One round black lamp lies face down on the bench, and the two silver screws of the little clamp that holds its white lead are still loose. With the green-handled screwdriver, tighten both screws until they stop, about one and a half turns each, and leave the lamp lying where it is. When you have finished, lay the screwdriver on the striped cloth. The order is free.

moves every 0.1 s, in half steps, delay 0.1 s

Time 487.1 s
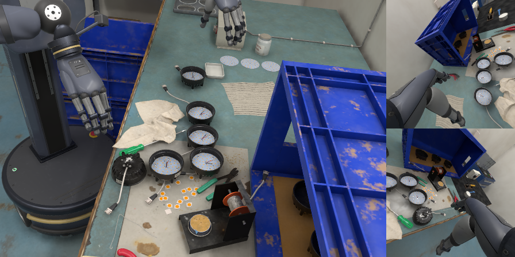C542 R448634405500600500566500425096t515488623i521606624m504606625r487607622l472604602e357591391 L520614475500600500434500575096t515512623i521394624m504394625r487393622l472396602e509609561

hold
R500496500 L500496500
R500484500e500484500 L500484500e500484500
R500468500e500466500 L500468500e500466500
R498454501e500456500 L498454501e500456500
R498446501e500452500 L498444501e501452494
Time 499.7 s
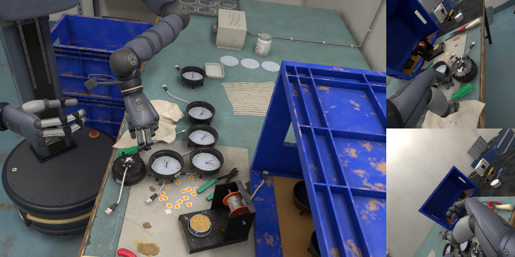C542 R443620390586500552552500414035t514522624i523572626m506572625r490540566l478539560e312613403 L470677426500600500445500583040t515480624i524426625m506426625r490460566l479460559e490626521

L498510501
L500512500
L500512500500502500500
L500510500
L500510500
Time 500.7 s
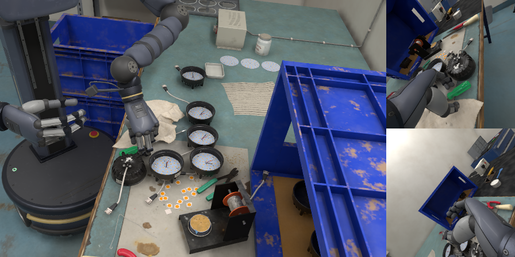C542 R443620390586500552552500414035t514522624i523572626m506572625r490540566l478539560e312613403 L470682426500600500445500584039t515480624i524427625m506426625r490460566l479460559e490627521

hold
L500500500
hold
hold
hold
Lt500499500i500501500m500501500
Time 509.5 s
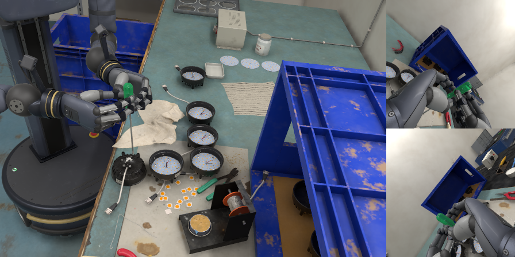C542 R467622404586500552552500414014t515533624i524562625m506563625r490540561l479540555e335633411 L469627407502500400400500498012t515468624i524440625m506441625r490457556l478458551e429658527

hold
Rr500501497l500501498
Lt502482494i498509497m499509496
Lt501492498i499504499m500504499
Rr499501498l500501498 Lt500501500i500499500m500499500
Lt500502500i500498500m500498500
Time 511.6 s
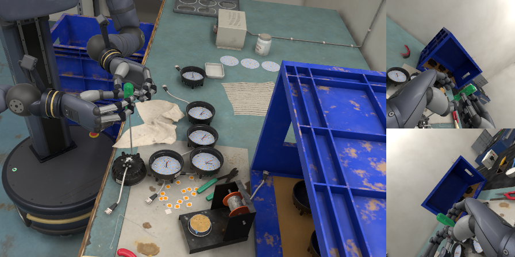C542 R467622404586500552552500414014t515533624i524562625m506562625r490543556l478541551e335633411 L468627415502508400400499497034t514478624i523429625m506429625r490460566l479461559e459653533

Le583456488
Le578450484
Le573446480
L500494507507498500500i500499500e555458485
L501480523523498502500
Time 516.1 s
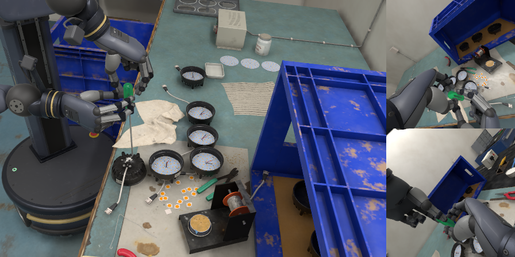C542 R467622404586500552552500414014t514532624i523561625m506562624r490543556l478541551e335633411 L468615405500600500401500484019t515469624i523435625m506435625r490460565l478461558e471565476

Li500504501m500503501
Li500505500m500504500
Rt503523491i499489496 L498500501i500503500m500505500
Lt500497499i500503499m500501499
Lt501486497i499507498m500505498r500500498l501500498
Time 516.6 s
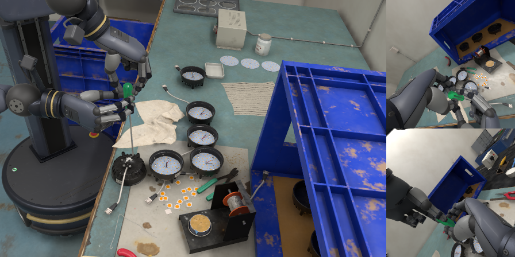C542 R467622404586500552552500414014t514532624i523561625m506562624r490543556l478541551e335633411 L468615405500600500401500484017t515473624i523441626m506440625r490460566l478461560e471565476

Lt502474492i498512495m499510495r500500497
Lt503468487i497516493m499514493l501500497
Lr500500497l501500497
Lt503470487i497516493m500516492r500500497
Lm500517492r500500497l501500498
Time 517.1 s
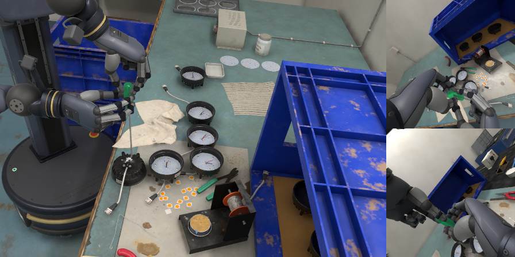C542 R467622405586500552552500414014t514532624i524561625m506562624r490543556l478541551e335633411 L468615405500600500401500484010t516468623i524444625m505441625r490460563l479461556e471565476

Lt503472488r500500497l500500498
Lt502473489i496512495m499516492l500500498
Lt502475491i496511496m499515493r500500497l500500498
Lt501480493i497508497m499511495
Lt500492498i499504499m499505498r500499500l501500500
Lt500501500i501500500m500499500r500500502l500500501
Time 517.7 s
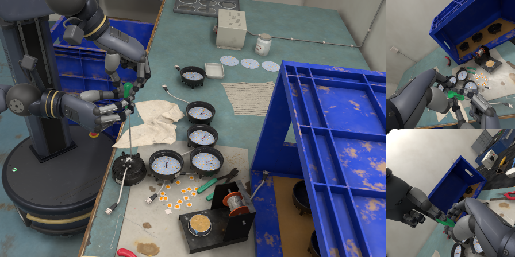C542 R467622404586500551551500414014t514532624i524561625m506562624r490543556l478541551e335633411 L468615405500600500401500484010t516468624i525445625m507441625r491460558l479461553e471565476

Rt504524491m500490496 Lt500502500i501498500m500498500
Lt500502500i501497500m500497500r500500501
Lt500503499i500496499m500496499
Lm500497500
hold
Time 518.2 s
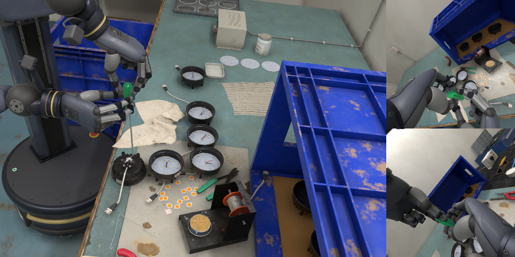C542 R467622404586500552552500414014t515532624i524561625m506562624r490543556l478541551e335633411 L468615405500600500401500484018t516472624i526442624m506437625r491460560l479461554e471565476

Li500496500m500499500r500500501l500500501
Lt500499501i499495501m500499500r500500502l500500502
L497500502t499499501i498500501m500503500r499500506l500500505
Lt499490501m500504500l500500505
Li499504500m500505500
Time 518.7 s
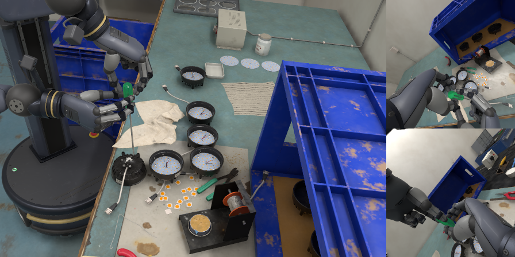C542 R467622404586500552552500414014t515532624i524561625m506562624r490543556l478541551e335633411 L468615405500600500401500484022t516473624i525437625m506435625r491460562l479461556e472565476

Lt500495500i500504500m500505500
Lt501495498i499502499m500502499
Lt502483494i498508497m499507496r500500498l501500498
Lt503472488i497513495m499511494r500500497
Lt504468486i497515494m499513493l501500497
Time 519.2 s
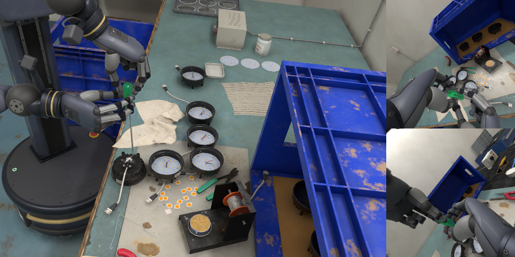C542 R467622404586500552552500414014t515532624i524561625m506562624r490543556l478541551e335633411 L468615405500600500401500484013t515468624i524440625m506440625r490460565l479461559e472565476

Li497516494m499514494r500500497l501500497
Lt505469486m499514493r500500497
Ll501500498
Lr500500497l500500498
Lt505471487l500500498
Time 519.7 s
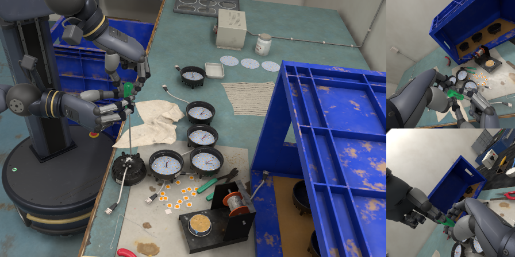C542 R467622405586500552552500414014t515532624i524561625m506562624r490543556l478541551e335633411 L468615405500600500401500484011t514466624i523440625m505440624r490460561l479461555e472565476

Rt503520493i498491497m499492497
Rt501508498i499497499m500497499 Lt505472488m501513494r500499497l500499498
Rt500499500i500501500m500501500
Rt500498500i500502500m500502500
Rt500497500i500503500m500503500 Lt504473489i498515494r500499499l500499499
Rt500496500i500504500m500504500
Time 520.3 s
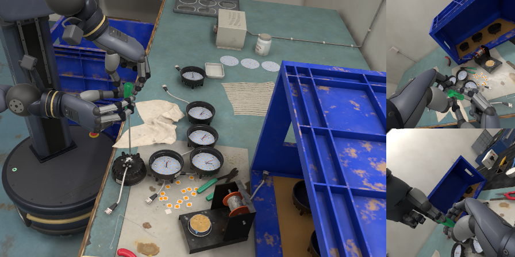C542 R467622404586500552552500414018t515530624i524563625m506563625r490543556l478541551e335633411 L468615405500600500401500484011t515466624i523440625m506440625r490459557l478460552e472565476

Rt500491500i500508500m500508500r500499502l501498502
Rt500493500r500498506l500498505 Lt502474489m499512494r500499499l500499499
Rr500498504l500499504 Lt502475490i497514495
Rr500499507l500501504 Lr499499499
Rr500499505l501500504 Lr499499499
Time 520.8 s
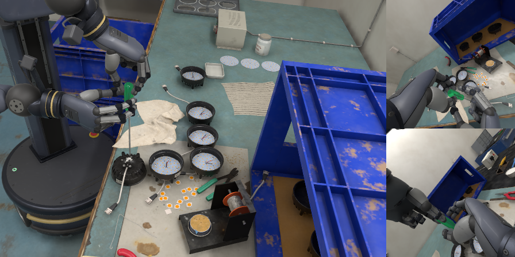C542 R467622404586500552552500414035t515522624i524571625m506572625r490541560l478540555e335633411 L468615405500600500401500484011t515466624i524440625m506440625r490458556l478458551e472565476

Rr500499505l501499504
R497500499r500500502
R476500485496500505500r500500501
R450500471492500510500i500501500
R436504458488498518500
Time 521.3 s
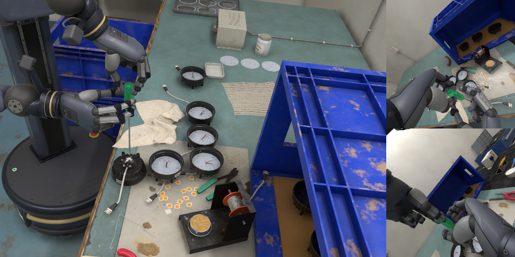C542 R464622402586503551551499414035t515521624i524572625m506572625r490540566l479539559e330628408 L468615405500600500401500484011t515466624i524440625m505440625r490458556l478458551e472565476

R439514454482498527500t500499500m500501500
R451518455479498530500 L502498499500506500500
R466522463478498531500i500501500m500502500 L504500495500512500500
R475524469478498531500t500499500 L506500494500516500500t501476491r500499500
R477526469478498531500t500499500i500502500 L502500492500518500500
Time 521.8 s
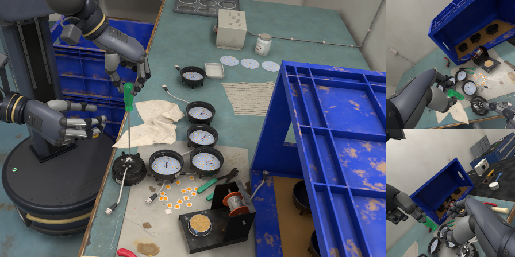C542 R451627392582529550553498415037t515521624i524573625m506573625r490540566l479539559e320608398 L468615405500600500401500488011t515466624i524440625m505440625r490458556l478458551e472565477

R480526470478498531500e506426477 L502498492500520500500
R483526470478498531500t500498500m500501500e511436481 L503498491500520500500
R485526474478498531500 L503500491500520500500
R487528477478496531500i500501500m500501500 L503500491500520500500t501477491i497513495m500511495
R487528477478496531500 L502500492500520500500
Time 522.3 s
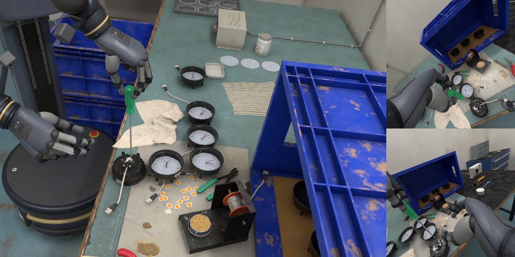C542 R445635384568560542555496417040t515519624i524575625m506575625r490540566l479539559e321591393 L469615402500600500400500506011t515466624i524441625m505440625r490457556l478458551e474565478

R489528476478498531500t500499500i500501500m500501500 L502498492497520499500t501478491
R490528478478498531500 L502500492497520499500
R491528479478498531500t500499500i500501500m500502500 L503500491500520500500
R492530481478498531500t500499500 L503500491500520500500
R493530483477498530500t500499500i500501500 L503500491500520500500t502476491e508490509
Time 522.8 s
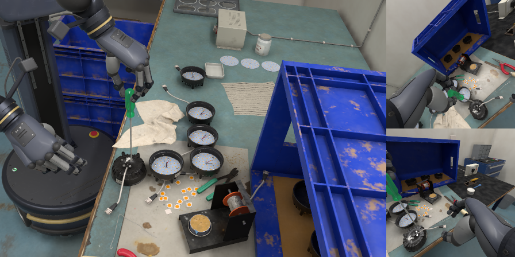C542 R441644377546584529558496419043t515518624i524576625m506576625r490540566l479539559e327586391 L469615400500600500403500524011t514466624i524441625m505440625r490457556l478458551e477565480

R493530483477498530500t500499500 L503500493500520500500e510494508
R496530486478498531500t500499500i500501500 L503500493500520500500
R498532489478498531500t500499500 L502502492500520500500
R499534491476498533500 L502504492500520500500
R501532494477498530500e551498498 L501504494500520500500
